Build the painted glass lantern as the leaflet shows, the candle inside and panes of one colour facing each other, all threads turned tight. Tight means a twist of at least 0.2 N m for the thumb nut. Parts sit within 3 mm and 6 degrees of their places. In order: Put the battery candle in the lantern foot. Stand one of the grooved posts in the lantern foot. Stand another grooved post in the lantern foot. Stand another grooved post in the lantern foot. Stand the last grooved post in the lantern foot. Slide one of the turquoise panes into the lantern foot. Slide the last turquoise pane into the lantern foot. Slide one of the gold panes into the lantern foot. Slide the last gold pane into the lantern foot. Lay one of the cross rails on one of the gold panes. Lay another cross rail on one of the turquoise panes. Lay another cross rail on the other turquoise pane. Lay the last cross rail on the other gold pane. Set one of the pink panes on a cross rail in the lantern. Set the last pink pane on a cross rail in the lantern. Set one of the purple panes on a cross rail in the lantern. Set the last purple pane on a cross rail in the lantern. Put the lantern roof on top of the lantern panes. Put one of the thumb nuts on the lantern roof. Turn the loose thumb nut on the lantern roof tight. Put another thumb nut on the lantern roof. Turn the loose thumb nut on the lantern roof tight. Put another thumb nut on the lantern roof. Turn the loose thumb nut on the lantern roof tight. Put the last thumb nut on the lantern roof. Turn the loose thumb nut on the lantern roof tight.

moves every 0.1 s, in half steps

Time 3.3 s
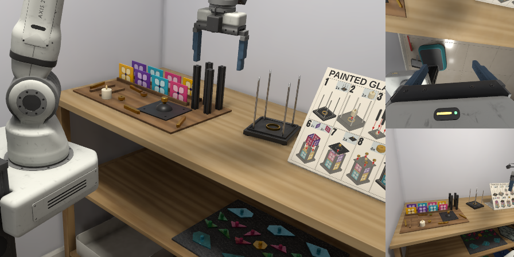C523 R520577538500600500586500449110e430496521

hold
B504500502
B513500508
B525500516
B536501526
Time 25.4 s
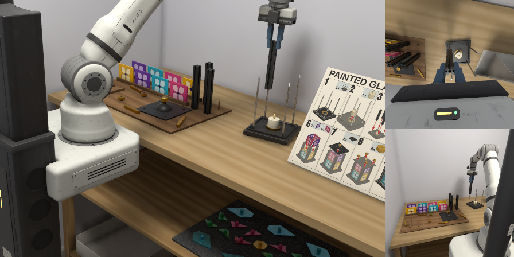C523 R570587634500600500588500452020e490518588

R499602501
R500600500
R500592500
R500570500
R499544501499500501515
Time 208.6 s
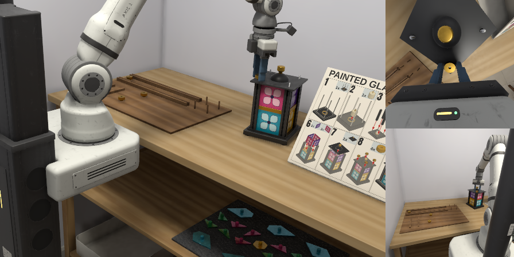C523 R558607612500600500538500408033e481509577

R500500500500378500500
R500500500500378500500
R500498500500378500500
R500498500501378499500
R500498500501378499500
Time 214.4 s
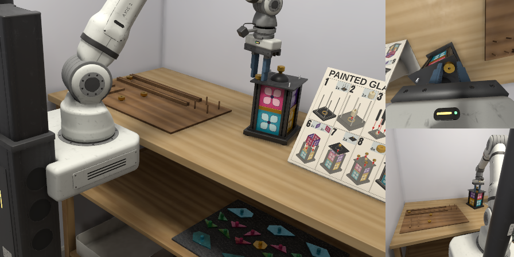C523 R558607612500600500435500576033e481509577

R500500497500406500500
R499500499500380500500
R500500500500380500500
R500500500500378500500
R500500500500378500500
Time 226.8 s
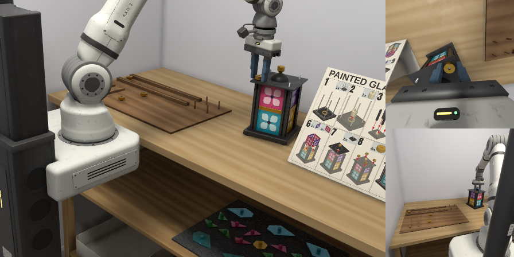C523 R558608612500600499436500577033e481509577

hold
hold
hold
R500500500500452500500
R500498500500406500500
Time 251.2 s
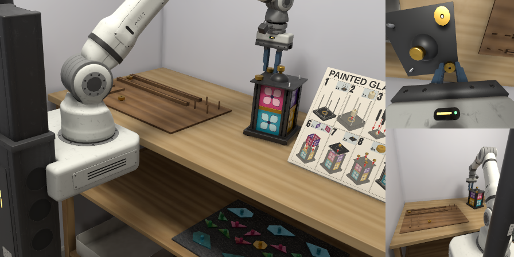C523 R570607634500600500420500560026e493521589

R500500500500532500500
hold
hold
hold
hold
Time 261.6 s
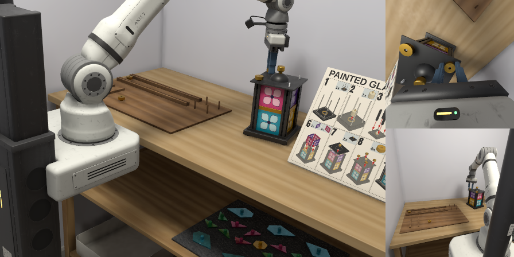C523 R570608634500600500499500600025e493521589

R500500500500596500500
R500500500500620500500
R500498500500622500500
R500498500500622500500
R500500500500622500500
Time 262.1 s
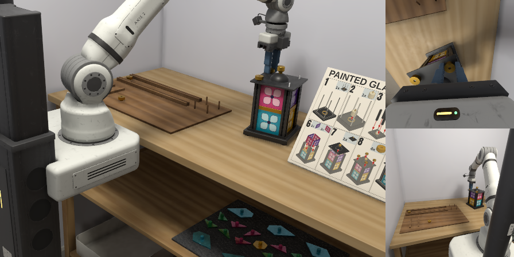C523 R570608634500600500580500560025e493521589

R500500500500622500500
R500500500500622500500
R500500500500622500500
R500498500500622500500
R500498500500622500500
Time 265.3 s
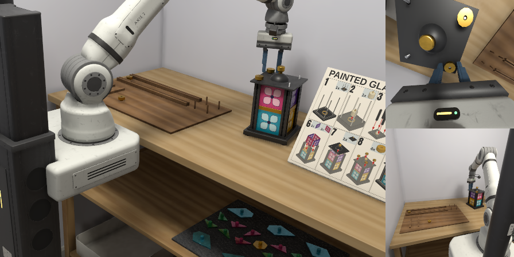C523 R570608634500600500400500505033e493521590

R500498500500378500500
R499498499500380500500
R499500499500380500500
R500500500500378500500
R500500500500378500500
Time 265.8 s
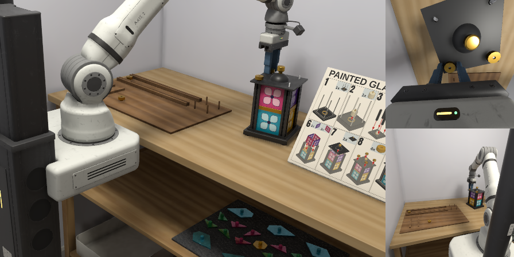C523 R570608634500600500446500416033e493521589

R500500500500378500500
R499500499500378500500
R500500500500378500500
R500500500500378500500
R500500500500378500500
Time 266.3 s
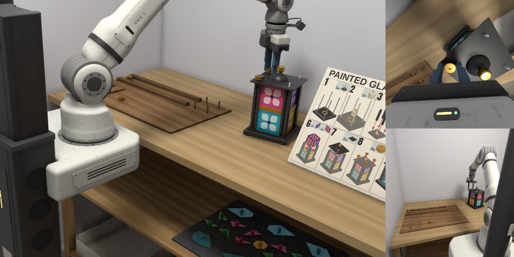C523 R570608634500600500547500412033e493521589

R500498500500378500500
R500498500500378500500
R500500500501378499500
R499500499501378499500
R500498497500380497500
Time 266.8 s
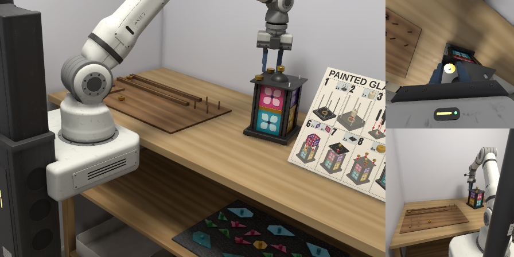C523 R570608634500600501600500498033e493521589

R501498499499380499500
R500500500500378500500
R499502501500378500500
R500500500500378500500
R500498500499378499500
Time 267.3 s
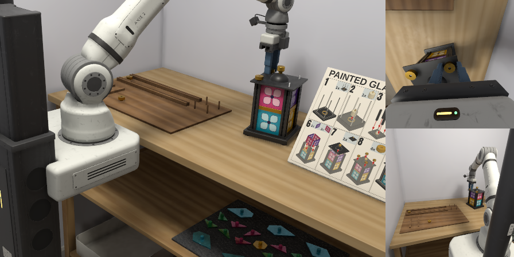C523 R570608634500600500560500580033e493521589

R500500500500386500467
R500500500501426499500
R500498500501468499500
R500498500
R500498500500500500500
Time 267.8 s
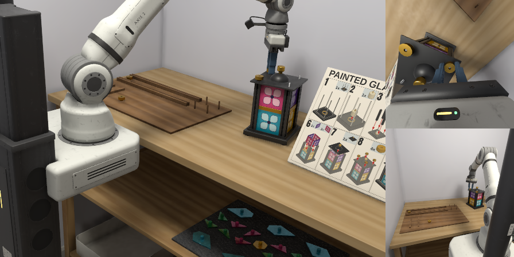C523 R570608634500600500498500600024e493521589

hold
hold
R500498500500550500500
R500498500500598500500
R500498500500624500500
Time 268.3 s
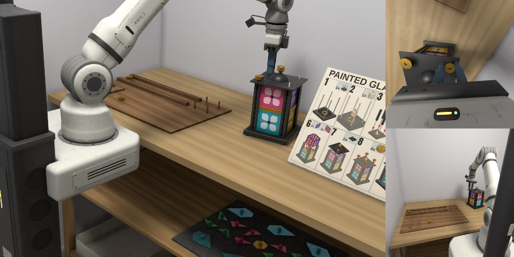C523 R570608634500600500540500592024e493521589

R500498500500624500500
R500498500501626501500
R500498500501626501500
R500498500501626501500
R500498500500626500500
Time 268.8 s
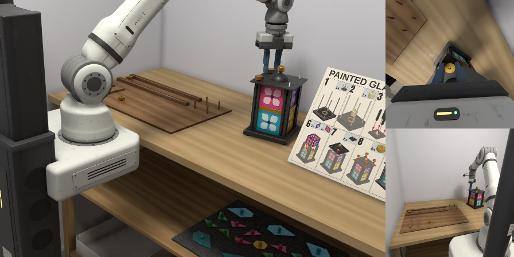C523 R570608634500600500598500518024e493521589

R500498500501626501500
R500498500501626501500
R500498500501626501500
R500498500501626501500
R500498500501626501500
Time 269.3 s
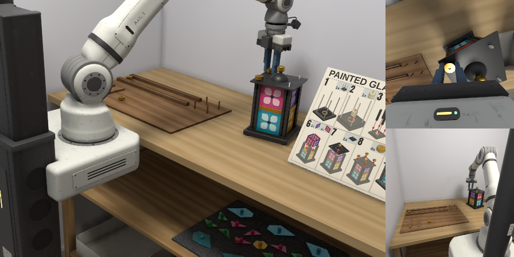C523 R570608634501600500552499415024e493521589

R500498500501626501500
R500498500501626501500
R500498500501626501500
R500498500501626501500
R500498500501626501500
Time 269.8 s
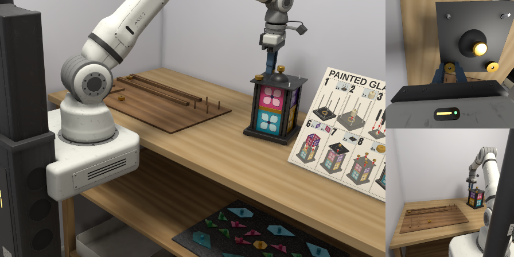C523 R570608634500600499458500409024e493521589

R500498500501626501500
R500498500500618500500
R500498500500580500500
R500498500
hold
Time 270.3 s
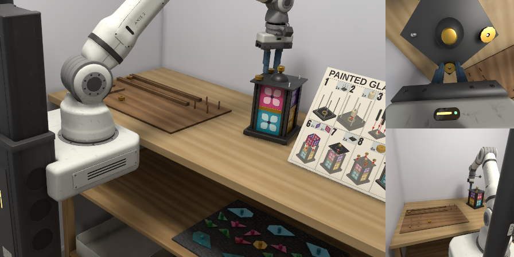C523 R570608634500600500407500464025e493521589

hold
R500498500500502500510
hold
hold
hold
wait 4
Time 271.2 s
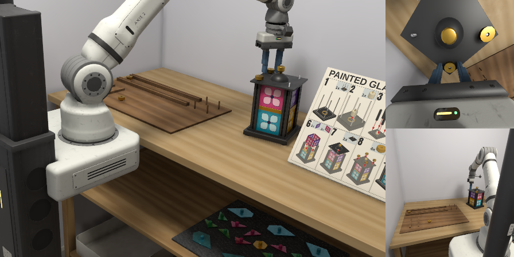C523 R570608634500600500406500465035e493521589

R499474499
R492452500500498500500
R461448510501492499500
R423468522500484500503
R391490531500466500500
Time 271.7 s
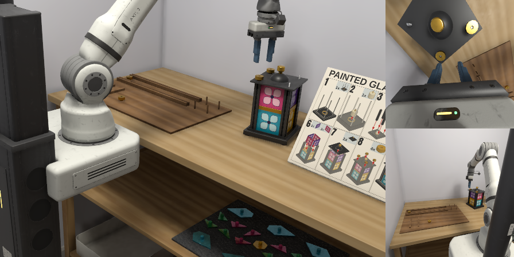C523 R560599637500600500409500458038e486516588

R376508536500450500500
R370522536500438500500
R369530537500436500500
R369534537499436501500
R370536536499436501500
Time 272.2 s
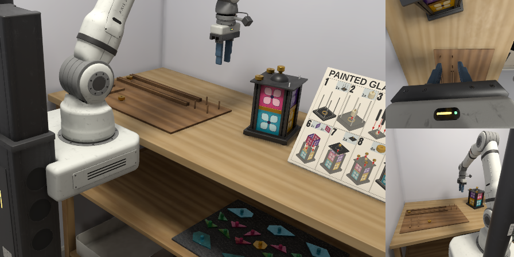C523 R528606647501600500443500418038e469507588

R371536534501436501500
R371538534501436501500
R373540536501436501500
R373542539499436501500
R373544536499436501500
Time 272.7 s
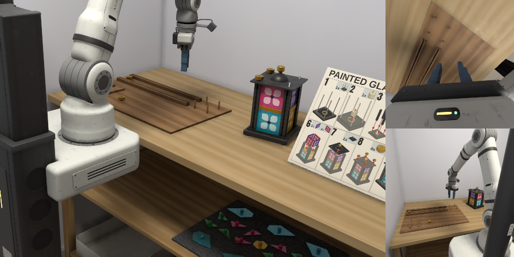C523 R496616656501600500496500400038e456504590

R373544536500436500500
R373544536501436501500
R374546537501436501500
R376548536500436503500
R377552537499438501500
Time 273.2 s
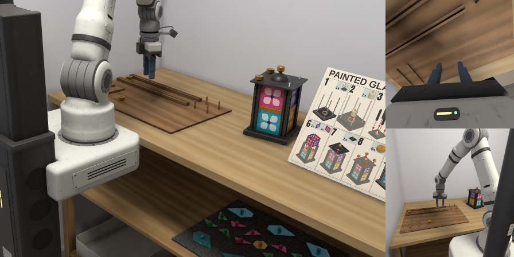C523 R464628665500600500550500414038e447505598

R380556537500442500500
R387562535501450501500
R412560525501468501500
R443552518501484501500
R473532508
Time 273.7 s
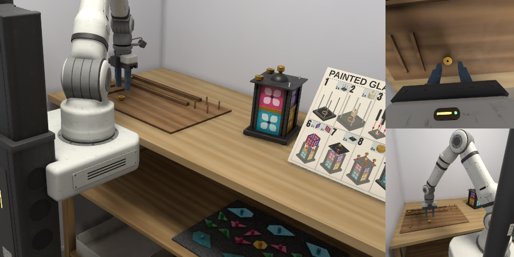C523 R443641672501600500574499433038e438511610

R492512503
hold
hold
hold
hold
R499520501
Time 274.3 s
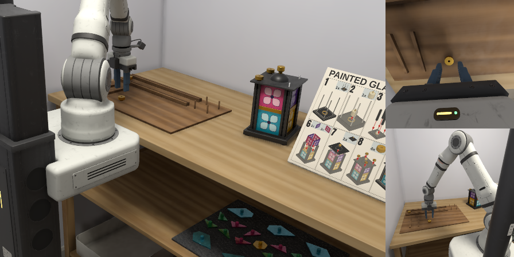C523 R442642672500600500574500433038e437512611

R497542503
R499554501
R500548500
R500528500
R500512500
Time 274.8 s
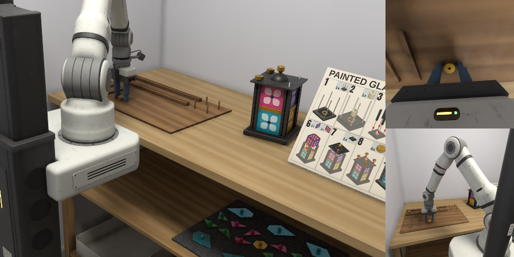C523 R441653673500600500574500433038e437517618

hold
R501498499500500500461
R500498500
hold
hold
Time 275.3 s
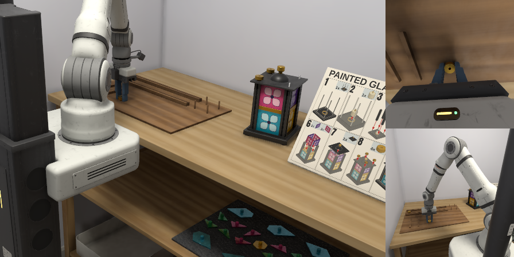C523 R441653672500600500574500433025e438517618

hold
hold
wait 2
R501470499500498500500
R507436495500496500500
R533406481500486500500
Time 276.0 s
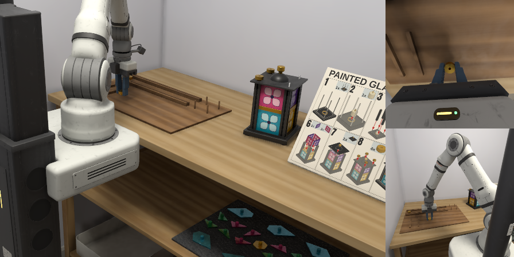C523 R442645672500600501575500434024e438514614

R562398464500474500500
R590406452500456500500
R602418444499444499500
R610430441499436499500
R616436438499434499500
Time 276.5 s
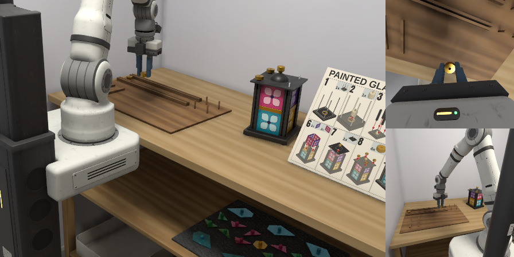C523 R463625661500600501594500466024e445503593

R619442435499434499500
R619446435499434499500
R620452436499434499500
R623454436499434499500
R624456435500434497500
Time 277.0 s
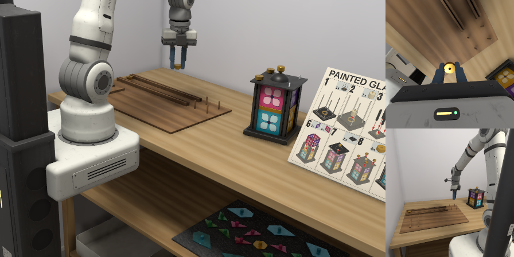C523 R496610643499600501596501528024e451499580

R624458435500434497500
R624460435500434497500
R627462434499434499500
R627464434499434499500
R626466433499434499500
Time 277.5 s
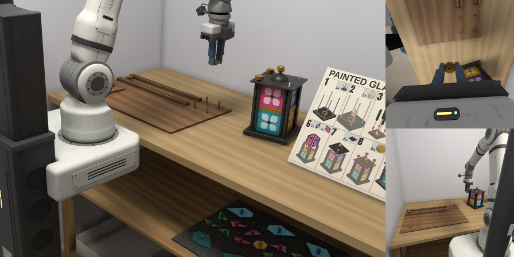C523 R526600626499600501566500575024e459500575

R626468433500434497500
R628472433500434497500
R630476431499434499500
R630484431499436499500
R628498433500442497500
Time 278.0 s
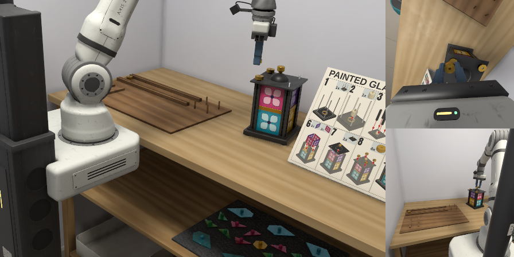C523 R555594610499600500521500598024e475505574

R623512436500452497500
R593534452499468499500
R557546470499484499500
R524536489
R508514497
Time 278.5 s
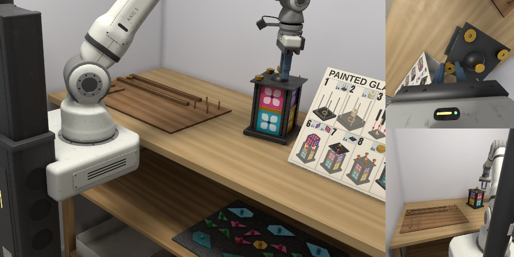C523 R574602600500600500496500600024e490513573

hold
hold
R510502501
R521502500
R526506502
R521508500
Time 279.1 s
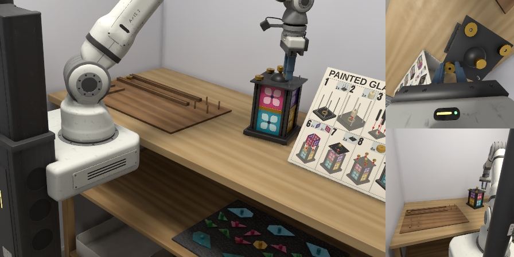C523 R578602600500600500496500600024e492515573

R513514501
R506518500
R501522501
R500520500
R500512500
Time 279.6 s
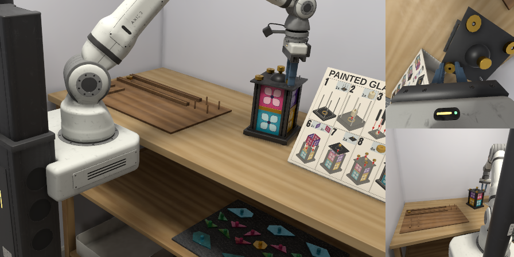C523 R580607600500600500496500600024e495517574

hold
hold
R500502500500548500500
R500502500500598500500
R500502500500626500500
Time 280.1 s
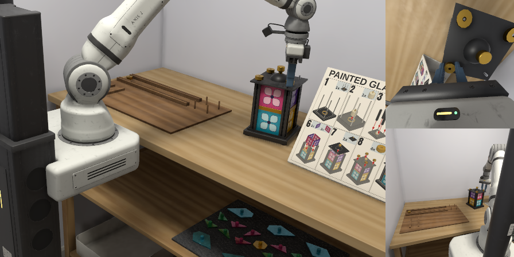C523 R580607600500600500527500596024e495518574

R500502500500628500500
R500502500500628500500
R500502500500630500500
R500502500500630500500
R499502499500630500500
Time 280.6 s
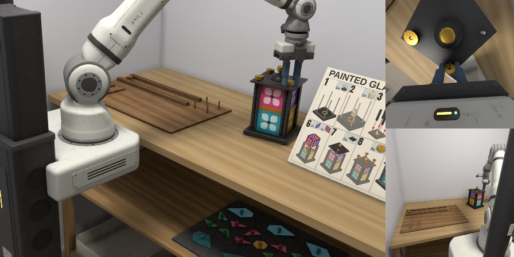C523 R580607600500600500598500519024e495518574

R499502499500628500500
R499502499500628500500
R499502499500628500500
R499502499501630501500
R499502499501630501500
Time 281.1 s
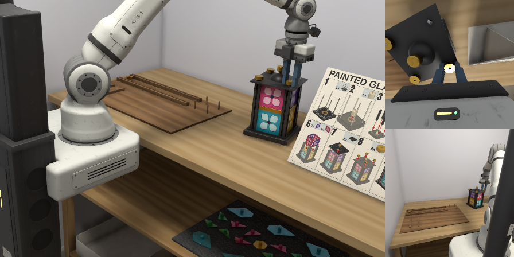C523 R580607600500600500561500421024e495518574

R499502499500630500500
R497502500500628500500
R497502500501628501500
R497502500501628501500
R497502500501630501500
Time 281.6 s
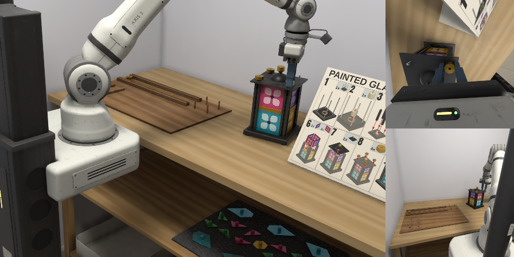C523 R580607600500600499457500410024e495518574

R497502500501630501500
R499502501500630500500
R499502501500628500500
R499502501500628500500
R499502501500628500500
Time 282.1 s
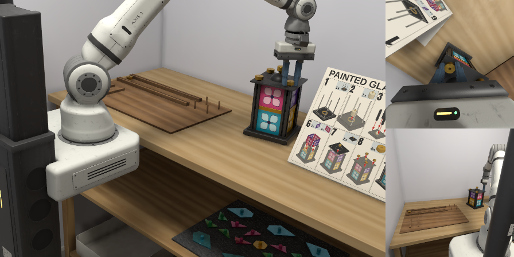C523 R580607600500600499400500499024e495518574

R499502501500630500500
R499502501500630500500
R499502501500620500510
R499502501500580500509
hold
